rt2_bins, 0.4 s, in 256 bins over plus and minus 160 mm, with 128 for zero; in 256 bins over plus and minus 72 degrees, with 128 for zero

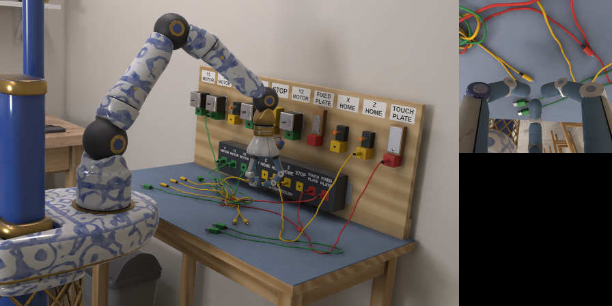R 494 -138 111, -3 -6 -100, -36 -93 7, 17, tips 0 -16 133, 14 9 132, -14 8 133. Base. Camera -686 -1271 582, 66 72 -23, 74 -66 7

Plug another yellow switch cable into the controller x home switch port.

0 110 145 118 131 127 80 225 128 128 128 128 128 128 128 128 128 128 128 128
